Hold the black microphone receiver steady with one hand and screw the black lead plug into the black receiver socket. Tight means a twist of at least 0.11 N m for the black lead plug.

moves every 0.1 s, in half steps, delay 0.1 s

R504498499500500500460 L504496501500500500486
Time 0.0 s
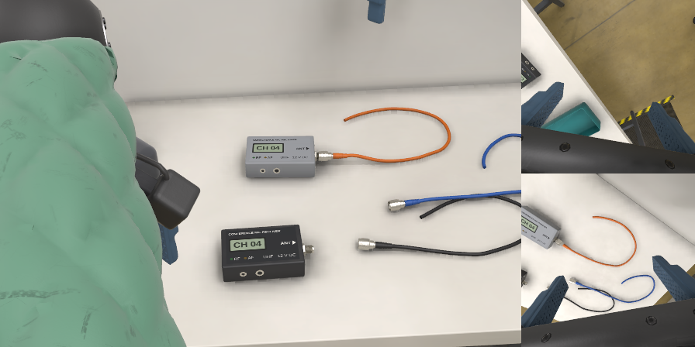C541 R544599450500600500567500574110e669562464 L466600327500600500433500426110e514562210

R500504488500496500460 L508502510496496497500
R496514467500490500460 L518512527493488493500
R488530439500484502460 L530526550488480486500
R480544415500480502460 L542538572485474481500
R477554401500478500475e448526481 L548544585486470477500e475498609
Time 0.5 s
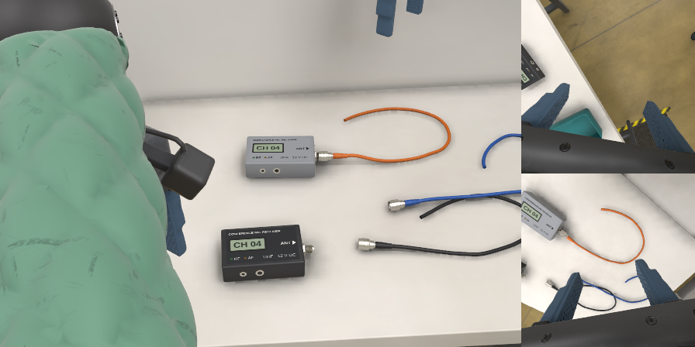C541 R541605438500600500559500581048e665565463 L472605336510599493443500418096e511562222

R477554397500476500500e445524476 L550544586486468475500e479500608
R480550393500476502500e443528476 L552540586488468476500e481510610
R480552395500476502500e442534474 L554542588488470476500e483522609
R479552399500476502500 L550542588490470474500e486528603
R479554399500476500500 L550546588493470472500e489532598
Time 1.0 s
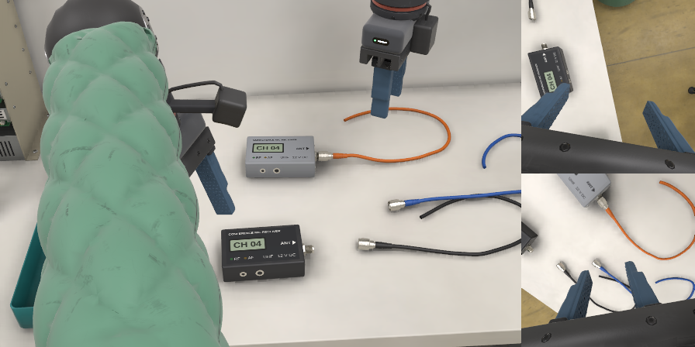C541 R534619411499600500541500591044e653570457 L484618359535593488468499405096e507564245

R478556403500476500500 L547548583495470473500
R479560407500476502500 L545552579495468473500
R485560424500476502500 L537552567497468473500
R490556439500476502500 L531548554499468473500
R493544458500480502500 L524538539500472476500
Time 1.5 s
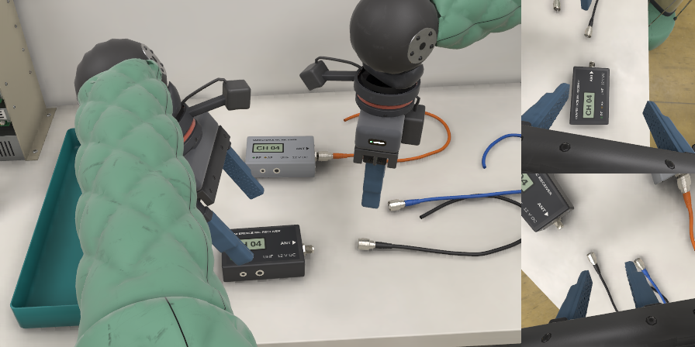C541 R529635390499600500520500598044e641579451 L494631378559581497495499400096e505574260

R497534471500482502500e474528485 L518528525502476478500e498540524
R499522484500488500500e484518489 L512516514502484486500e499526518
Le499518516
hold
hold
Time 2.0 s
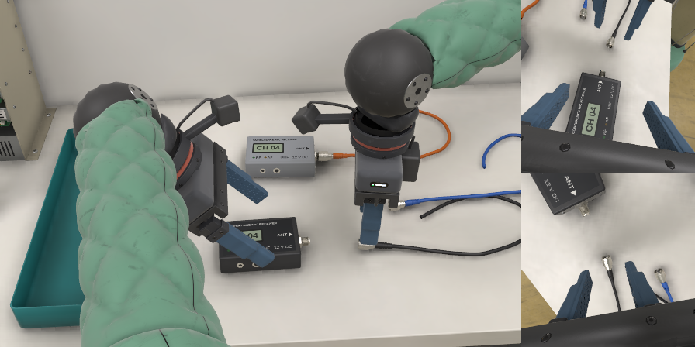C541 R528641386499600501511500599044e639581449 L496636381567574505507500400096e505578261

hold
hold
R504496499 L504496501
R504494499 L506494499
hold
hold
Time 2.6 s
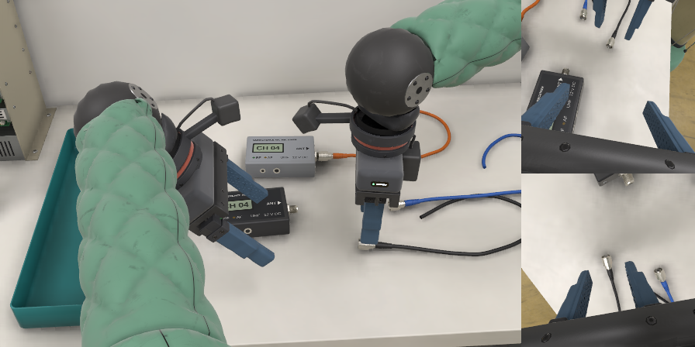C541 R528641386499600500511500599044e639581449 L496636381567574505507500400096e505578260

R504496501 L502496500
hold
R504500501500500502484 L501496506500500500486
R502508498 L495498532500498500500
R502518498 L487500561500496500500
R500526498 L484508582500496500500
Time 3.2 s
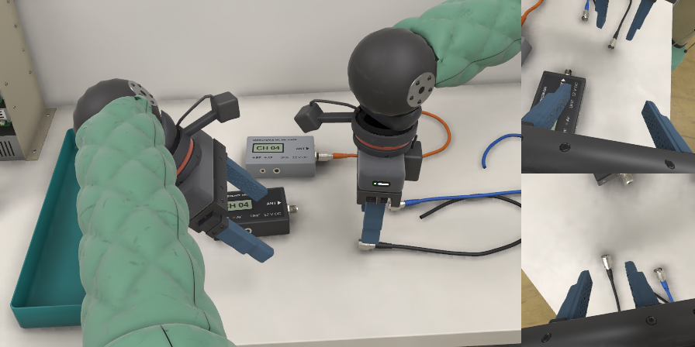C541 R528642386498600500511500599028e639582450 L495636388567574506508500400082e505579267

R502530500498498500500 L484518580500496500500e516524608
R502526498 L491536553
R502520498500500500500 L496546522
R503510496 L500544500
R502506498 L504532499
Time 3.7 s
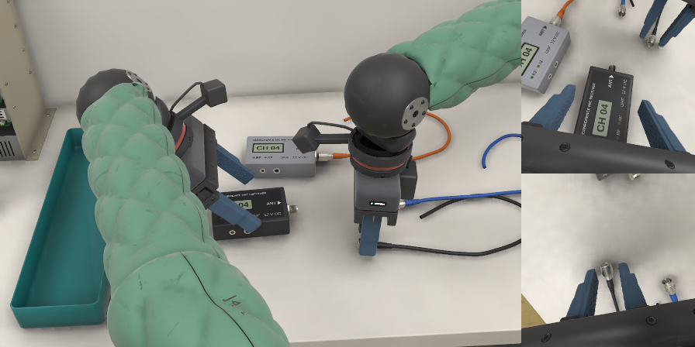C541 R528649386498600500511500599028e638586449 L492644399567574507510500401082e507585280

R504502501 L504516501
hold
hold
R502496500500500500472 L502496498500500500474
L502496498
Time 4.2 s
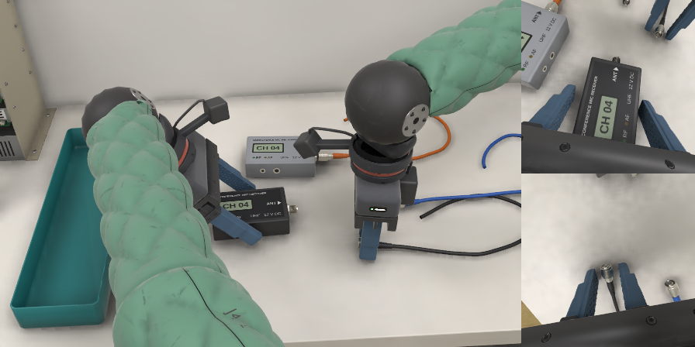C541 R528650386498600500511500599027e639587450 L492648399567574507510500400082e507586280

hold
R502498500
hold
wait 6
L506496501
hold
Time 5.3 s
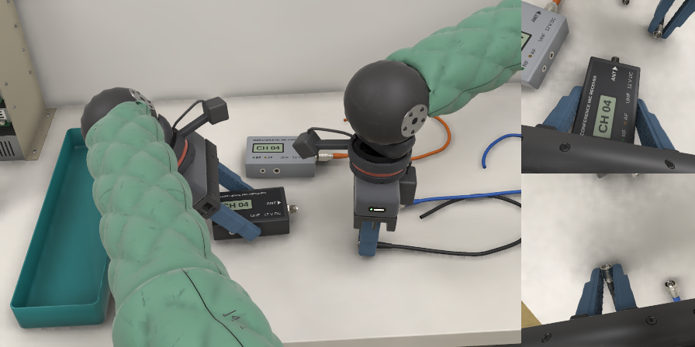C541 R528650386498600500511500599014e638587449 L492648399567574507510500401065e507586280

hold
L502496500
hold
R500492500 L503494492500502500500
R498484500500498500500 L507490483500506500500
R487476502508496499500e477484480 L507490469500510500500e500502502
R477474504521496497500e459464465 L509492457500514500500e501498496
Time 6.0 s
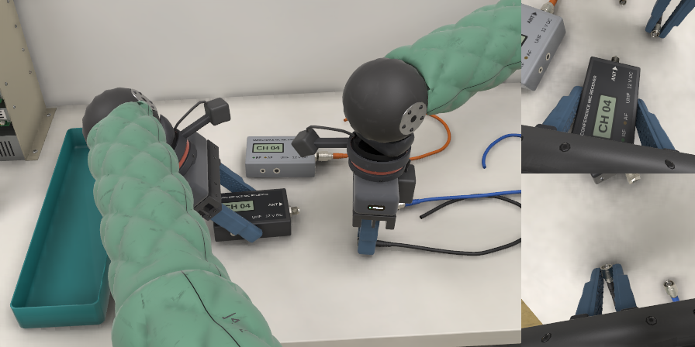C541 R527648386499600502510499600014e637585448 L493647396567574504506500400065e507585278

R466478506535496496500 L510498455500514500500e499504496
R462494508547496496500 L508502465500512500500e499514504
R462500508553496497500 L505502481e500518512
R468504509555496497500
R475504506553496497500
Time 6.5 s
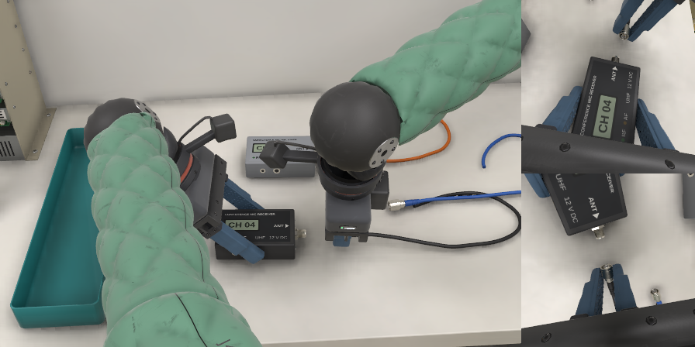C541 R518646388502593536506464593014e622571432 L494648389567574499498500400065e506584274

R479504504547496498500
R484500501535496498500 L504498499
R487498502520496499500
R494498501
hold
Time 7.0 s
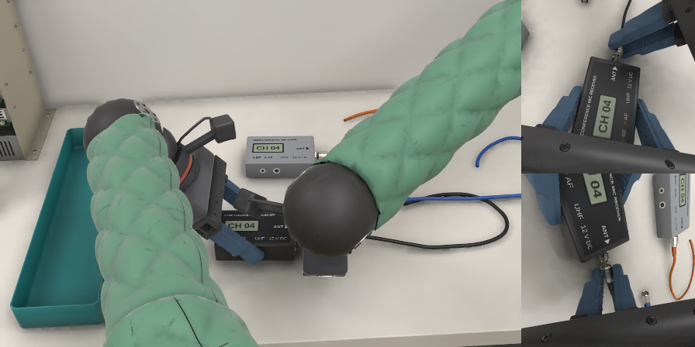C541 R513648389502578563502437578014e614567421 L494648389567574499498500400065e506584273

hold
L502498498500502500500
R502496500
R500496502500498500500
R496496501
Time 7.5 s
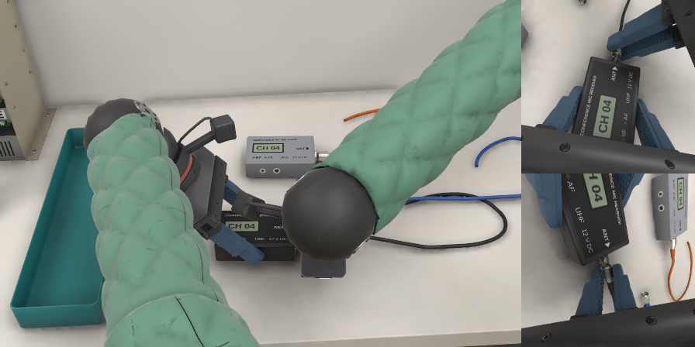C541 R512648389501578563501437578014e614567421 L494648389567574498497500400065e506585274

R496496501
R496496499
R498496500
R498496502
R498496502
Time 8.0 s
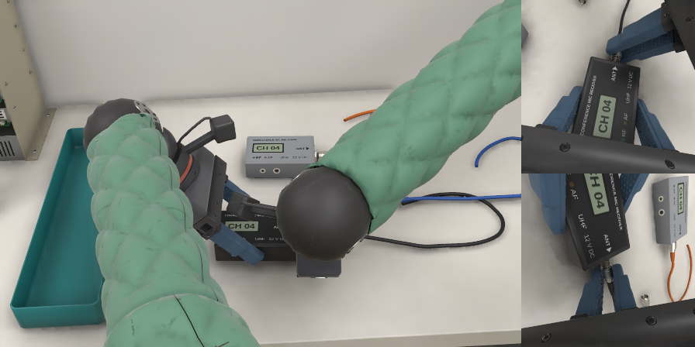C541 R511648389501578562501438578014e613567420 L494648389567574499498500400065e506585274

hold
L502498498500500502500
R502496500
hold
hold
R502496500488500500500
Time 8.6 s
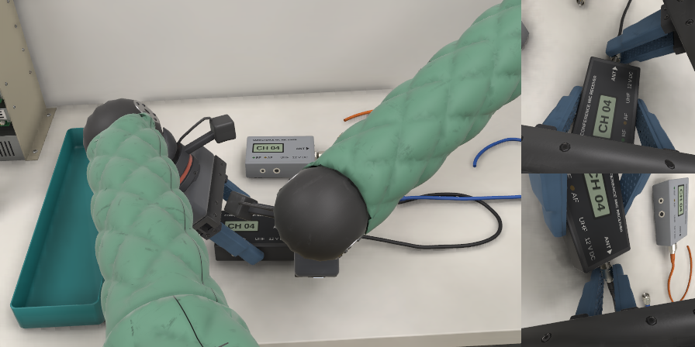C541 R511648389501578562501438578014e613568420 L494648389567574499498500400065e506585274

R500496500471500501500
R502498500455500500500 L504498501
R502498498445502501500
R502498498437502501500e536568553
R503498496435500503500
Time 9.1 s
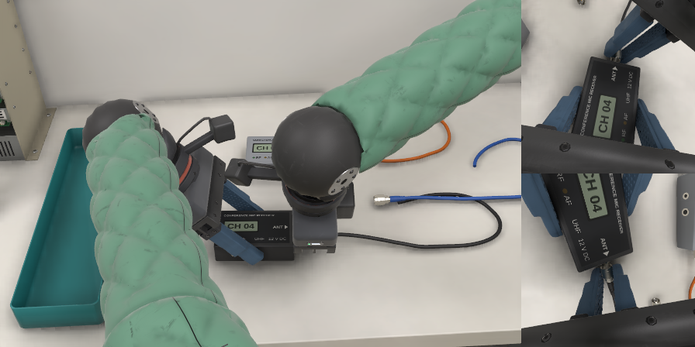C541 R510648389501596526501474596014e621577433 L494648389567574499498500400065e506585273

R503498496433500503500
R503496496433500503500 L504498499
R501496496431500502500
R501496496433502501500e522596516
R501496496437502501500
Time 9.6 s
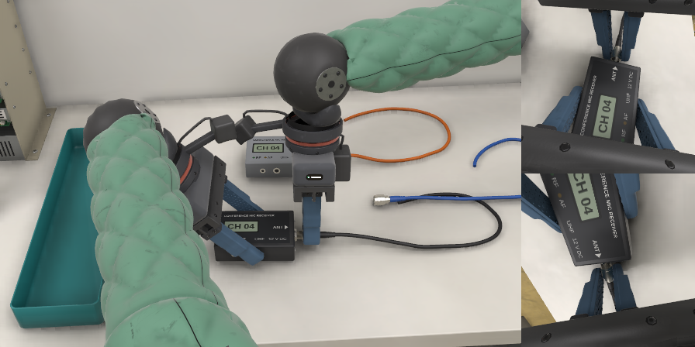C541 R510648388500592461502539592014e632599444 L494648389567575499499500400065e506585273

R502496498445502503500
R502496498459500501500
R502496500471500501500
R502496500486500500500
R502496500
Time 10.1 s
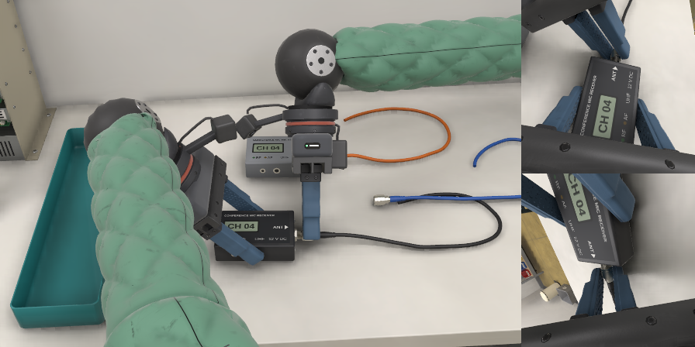C541 R510648388499578437501563578014e636613445 L494648389567575499498500400065e506585273

R502496500500500500500
hold
R502498500500500500510 L504498501
R502496500500500500505
hold
hold
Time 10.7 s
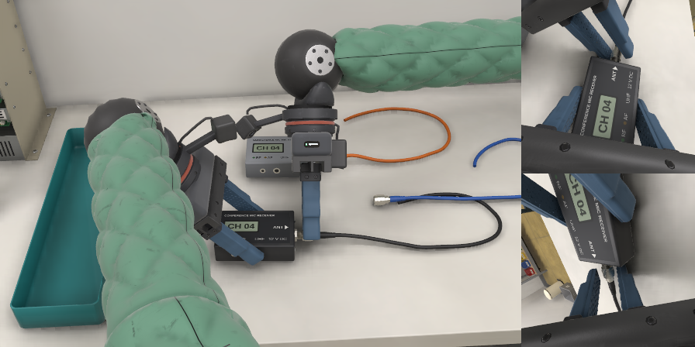C541 R510647387499578437501563578019e636613445 L494648389567575499498500400065e506585273

R502498500504500501500
R502498500526500500500
R502496500551500501500e470430487
R502496500575500499500
R504496503589500499500 L502498498
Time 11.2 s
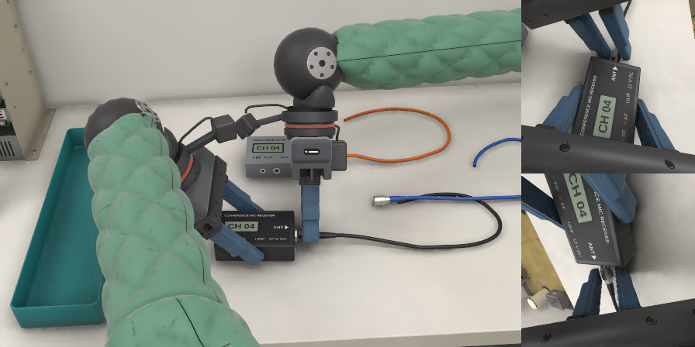C541 R510648388500593465502535593019e632600444 L494648389567575499498500400065e506585273

R502494500598500499500e434376438
R501494504598500499500
R502492502593500500500
R504494503583500500500 L504498501
R504494503563500499500e445456421
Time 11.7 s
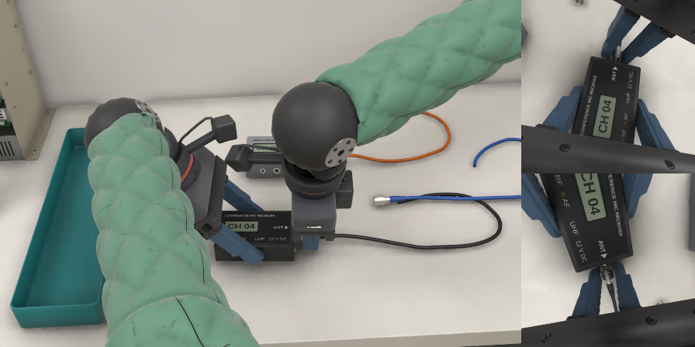C541 R510648389500590545502455590019e618572427 L494648389567575498497500400065e506585273

R502494500543500499481
R502494500524500500500
R504498499508500499500
R504498501480500501500 L504498501
R504498499451500500500
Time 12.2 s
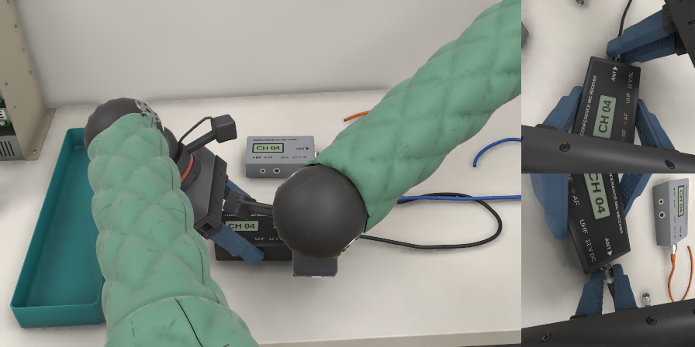C541 R510647389501579561501439579014e614568422 L494648389567574499498500400065e506585274

R504500499425500501500
R503500496409500500500e553598578
R503498496402500501500
R501498494400500501500
R501498494408502502500 L502498498
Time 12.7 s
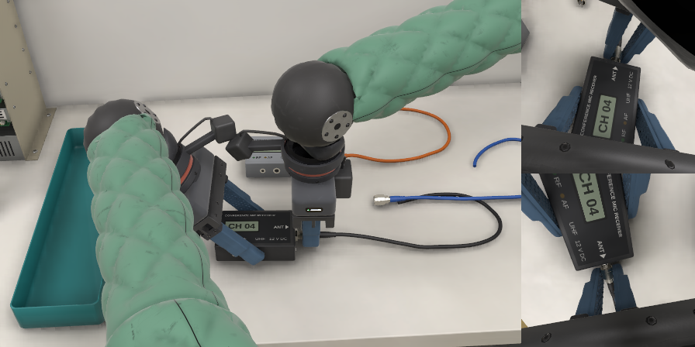C541 R510648388500599484501516599014e629592442 L494648389567574499499500400065e506585273

R501496496418502502500
R501496496439500502500e514592500
R502496498457500501510 L502498498
R502496498477500502505
R502496498494502501500
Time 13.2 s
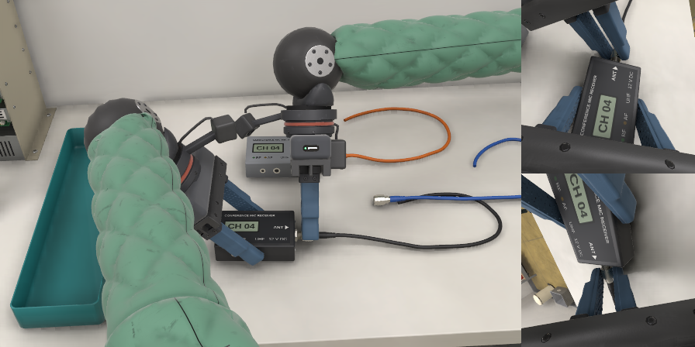C541 R510647388499579439501561579017e635612445 L494648389567575499498500400065e506585273

R502496500520500499500
R502498500549500498500 L504498501
R502496500575500499500e458398474
R504496501591500500500
R504494503598500499500
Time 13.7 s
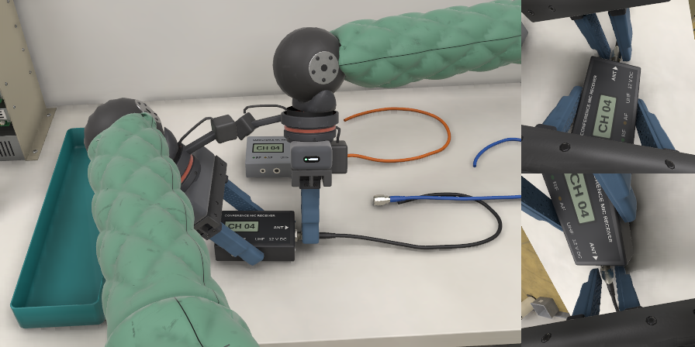C541 R510648388500598481502519598019e629592442 L494648389567575498498500400065e506585273

R503498505600500499500e430388421
R501494504593500500500
R501492504581500500500
R504494503563500499500 L504498501
R504496501545500498481
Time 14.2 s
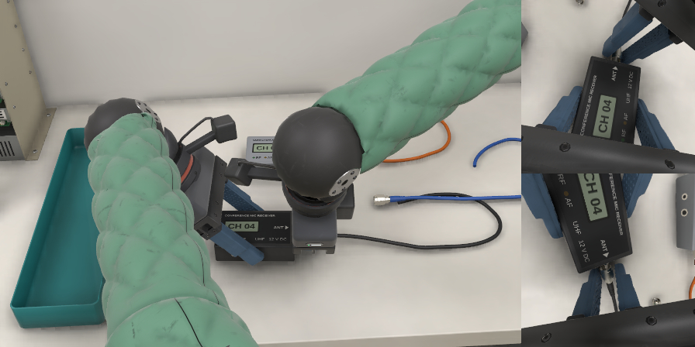C541 R510647389501585553502447585019e615569424 L494648389567574498498500400065e506585274

R504496501525500498500
R502498500508500499500
R502498502480500501500
R502498500451500502500e528544549
R504500499424500503500 L504498501
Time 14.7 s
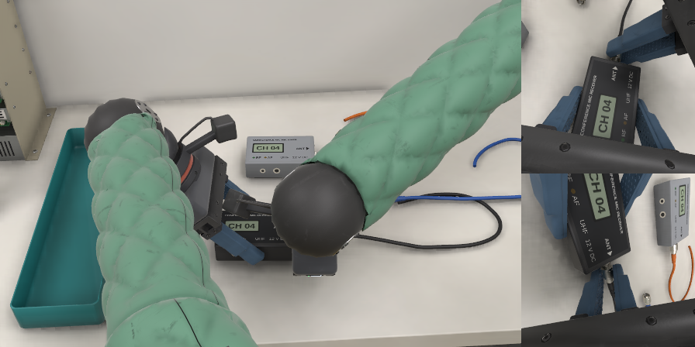C541 R510647389501584554501446584014e616570425 L494648389567574499499500400065e506585273

R503498496408500502500
R503498496400500501500e555618572
R501498496398500501500 Le504506523
R501496494406502502500 L502498498
R501496496420502503500
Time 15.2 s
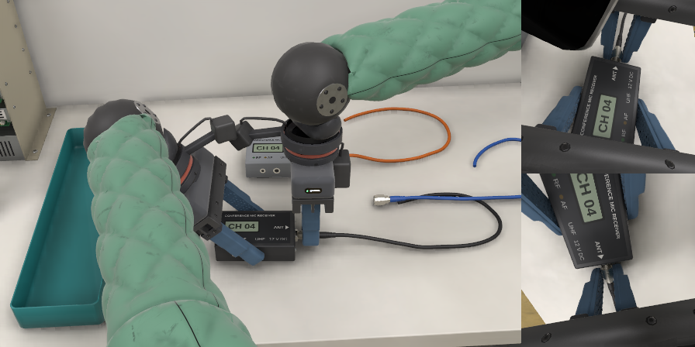C541 R510647388501597475501525597014e631596444 L494648389567574499499500400065e506584273

R503498496439502502500
R502496498457500503510
R502496498475500502505
R502496498490500500500
hold
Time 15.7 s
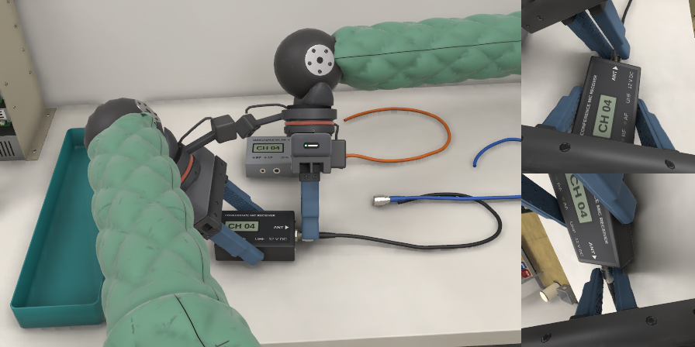C541 R510647387499578437501563578023e635611445 L494648389567575498498500400065e506584273

hold
L504496501
R504498503
hold
R504496501
hold
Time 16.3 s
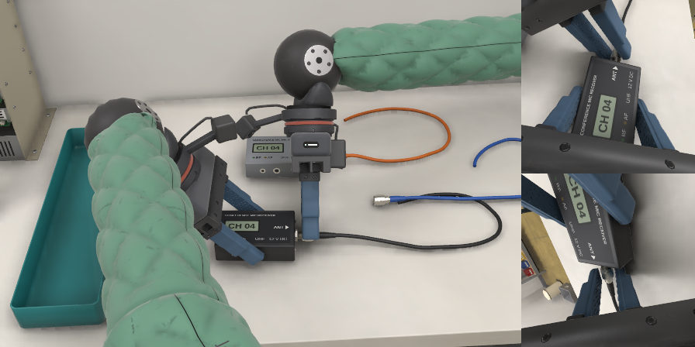C541 R510647388499578437501563578019e636612445 L494648389567574498498500400065e506584273

hold
R502496500
R502496500502502500500
R502498500524502500500
R504498501551500501500
R504496499573500498500 L502498498
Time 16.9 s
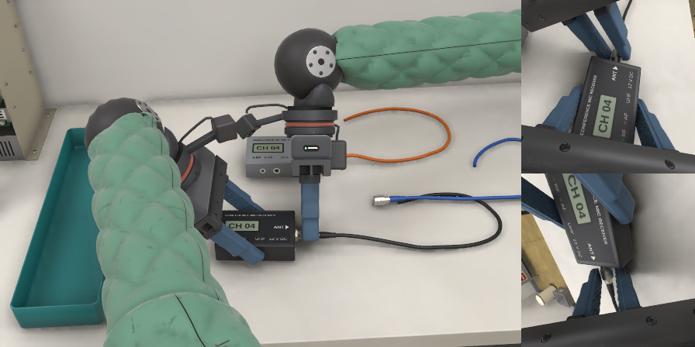C541 R510648388499587451502549587019e634605445 L494648389567574498498500400065e506584273

R504496503589500499500e446382460
R502496502600500499500
R501494504602500499500
R504496503594500498500e425412408
R503494505582500498500
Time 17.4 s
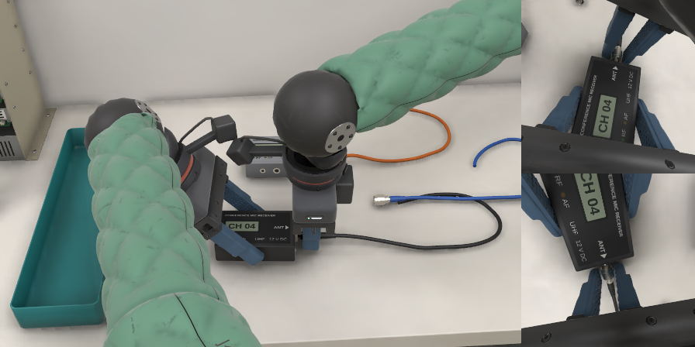C541 R510648388500595531502469595019e620575432 L494648389567574498498500400065e506584274

R502494502563500499500
R502494502543500499481
R504496501524500500500 L504498501
R504498499508500499500
R504498501480500501500e506524515
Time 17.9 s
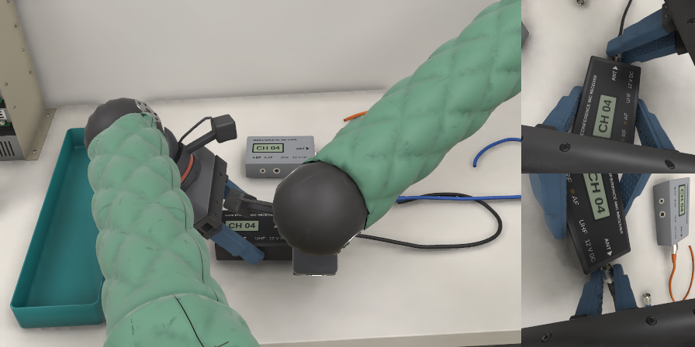C541 R510647389501579562502438579014e613567420 L494648389567574499498500400065e506584274

R502498498451500500500
R502500498425500501500
R503500496408500502500e555596581
R503498496402500503500
R501498496400500501500
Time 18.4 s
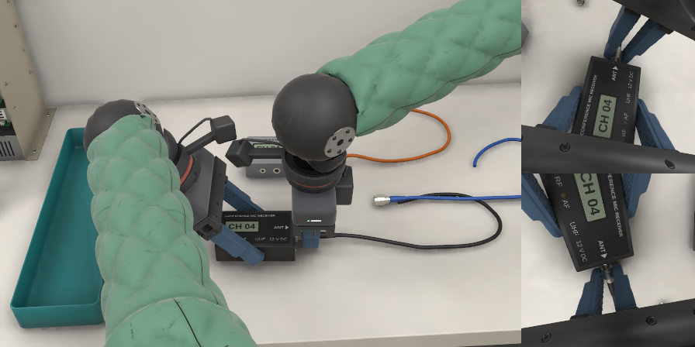C541 R510648388500600501502499600014e626584439 L494648389567574499499500400065e506585273

R501496496408500502500 L502498498
R501496496420500503500
R501496496437502501500
R502496498455502500510e503570492
R502496498477500502505
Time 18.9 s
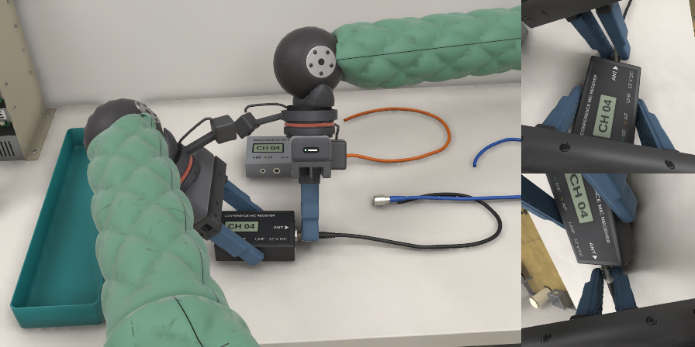C541 R510647388499579439502561579014e635610445 L494648389567574499498500400065e506584273

R502496500494500501500
R504498501522500500500
R504498501549500500500 L504496501
R502496500573500500500e459398477
R502496502589500499500
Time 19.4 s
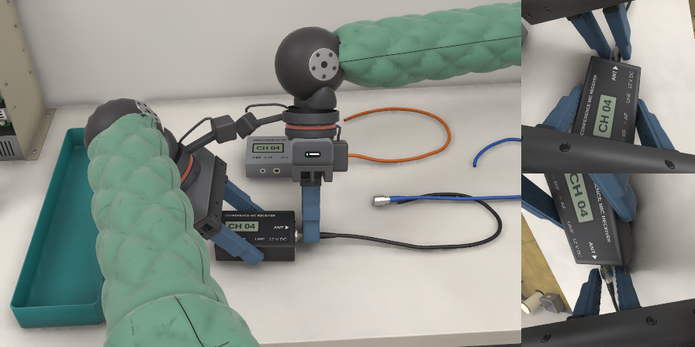C541 R510648388499593464501536593019e632599444 L494648389567574498498500400065e506584273

R502494502600500499500
R503496505600502499500
R504494503596500498500e427406408 L502496500
R504494503584500498500
R502492502561500498500
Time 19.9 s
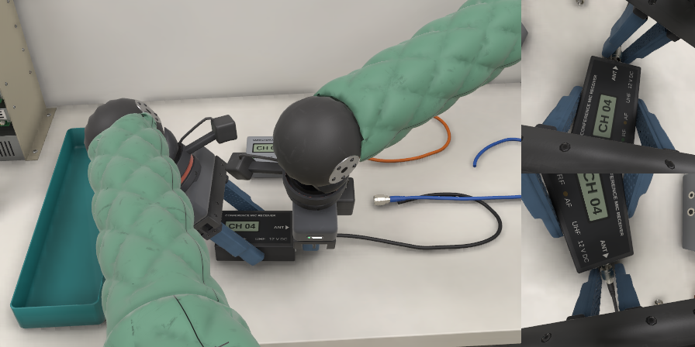C541 R510648389500590544502456590019e618570427 L494648389567574498498500400065e506584274

R502494500543500499481
R504496503524500500500 L504496501
R504498501508500499500
R504498501480500501500
R502498498451500502500e526544547
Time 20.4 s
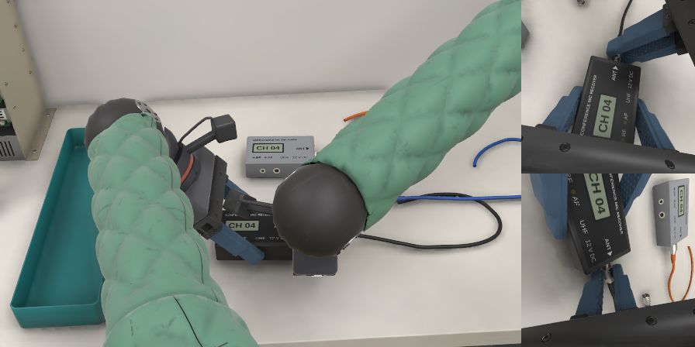C541 R510647389501582558501442582014e614567422 L494648389567574499498500400065e506584274

R504500499425500501500
R503500496411500501500
R503500496400500501500
R501498496400500501500e551634556
R501498496406502502500 L502496498
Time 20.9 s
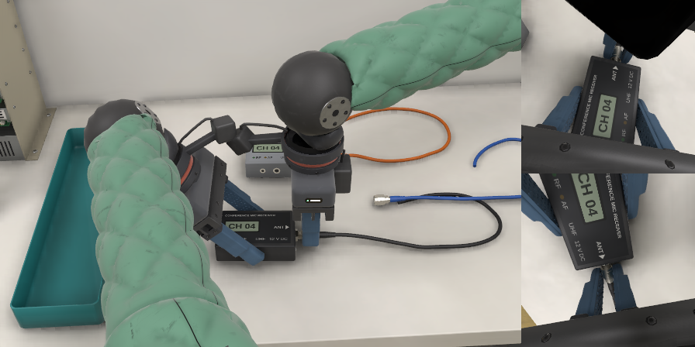C541 R510648388500597475501525597014e629591442 L494648389567575499499500400065e506584273

R501496496418502502500
R501496496439502502500
R503496496457500503510e507566495
R502496498475500502505
R502496498492500501500
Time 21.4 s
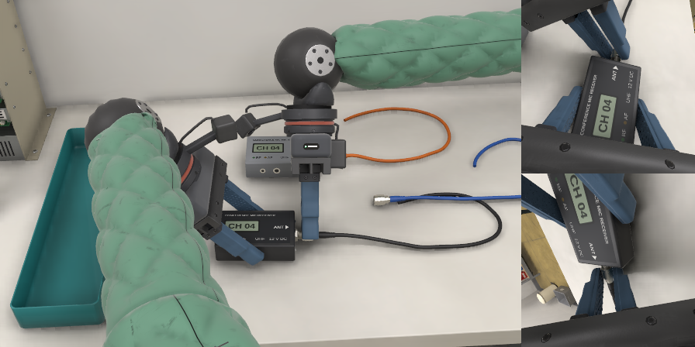C541 R510647388499579438501562579014e636610446 L494648389567575499498500400065e506584273

R502498500520502499500
R502498500549500500500
R504498503573500498500
R502496502589500499500
R502494502600500499500e436372438
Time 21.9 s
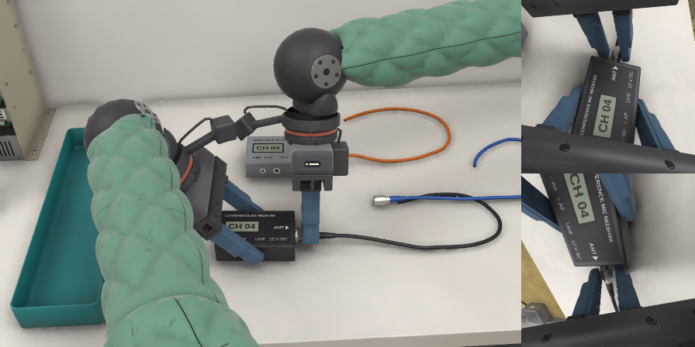C541 R510648388500598479502521598019e630592443 L494648388567574499498500400065e506585273

R504494503602500499500
R504492503596500498500
R504494503582500498500
R502494502563500499500
R504496501545500500481e458478438 L504496503
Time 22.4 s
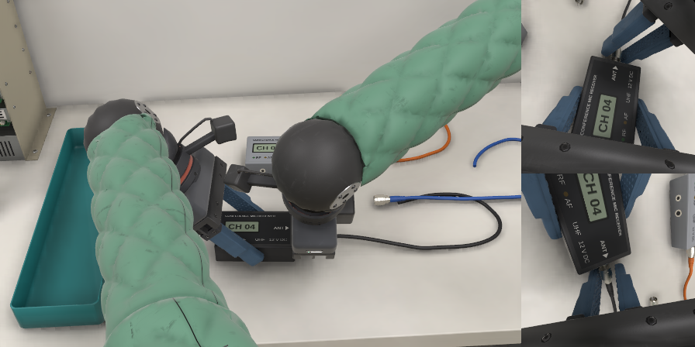C541 R510648389501585553502447585019e615568424 L494648388567574498497500400065e506585273

R504496501524500500500 L504496503500500500500
R504496499508500499500
R502496500478500500500
R502498498449500501500
R502498500425500501500 L504498501
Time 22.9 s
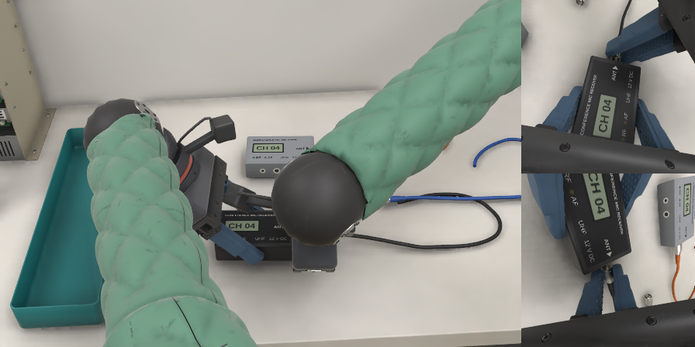C541 R510647389501588548502452588014e617569426 L494648389568574499498500400065e506585274

R503500496413500501500e552594576
R501498496402500501500
R501496494402500503500 L502496498
R501496496406502504500
R501496496416502502500
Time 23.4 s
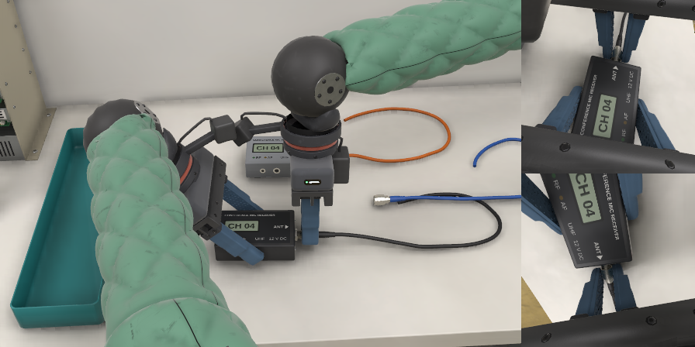C541 R510648388499592461502539592014e632597444 L494648389567575499498500400065e506585273

R503496496439500502500e512594500
R501496496457500501510 L503496496
R503496496475500502505
R502496498488500500500
L504496499
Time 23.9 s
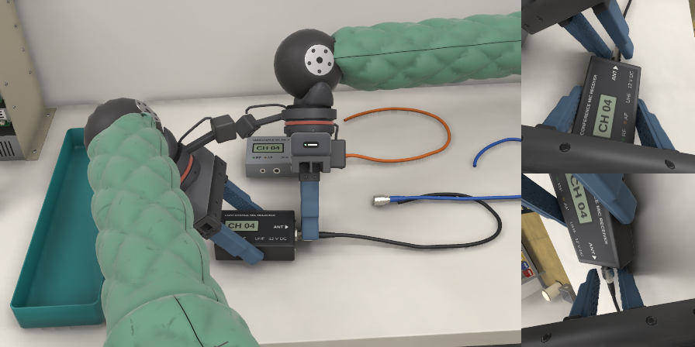C541 R510647388499578437501563578019e636611445 L494648389567574498497500400065e506585273

hold
hold
R504496501
hold
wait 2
R502498500524502500500
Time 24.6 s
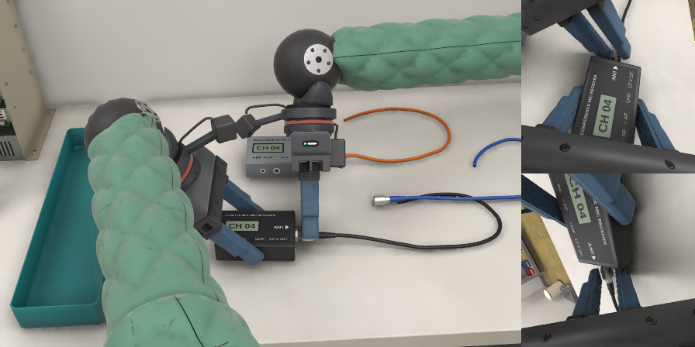C541 R510647388499578437501563578019e636611445 L494648389567574498497500400065e506585273

R504498501553500501500
R504496499575500501500e457394476
R504496501589500499500
R502494502600500499500
R501496504602500499500 L502496498
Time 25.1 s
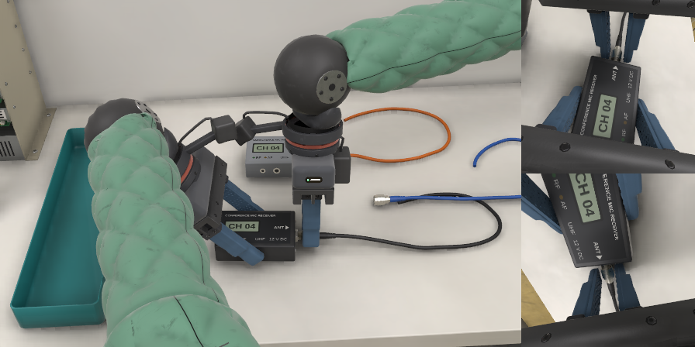C541 R510648388500600507502493600019e627584439 L494648388567574498497500400065e506585273

R501496504592500498500e428412409
R504494503584500498500
R504492503563500499500
R504494501543500499481 L504496503
R504496503524500500500
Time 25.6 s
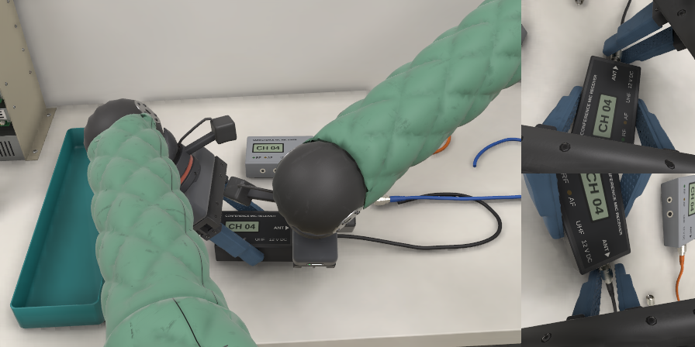C541 R510647389501581558502442581019e614566421 L494648389567574498497500400065e506585274

R502498500508500499500
R502496500480500501500
R502498498451500502500e530546552
R504500499425500501500
R503500496409500500500
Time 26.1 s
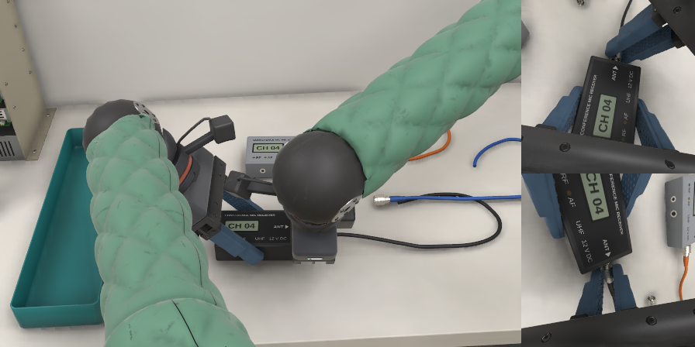C541 R510648388500596528502472596014e619572430 L494648389567574499498500400065e506585273

R501500496400500501500e558624575
R501498494400500503500 L502496498
R501496494406502502500
R501496494416502502500e528624517
R501496496439500502500
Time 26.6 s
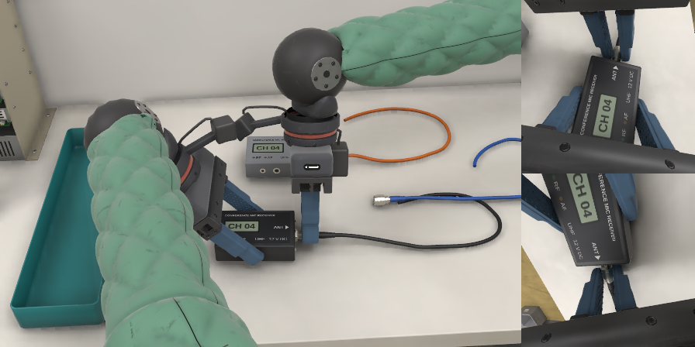C541 R510648388499587450502550587014e633602445 L494648389566575499498500400065e506585273

R500496498457500503510
R502496498475500502505
R502496498492502501500
R504498499520502499500 L502496498500500498500
R504498501549500500500
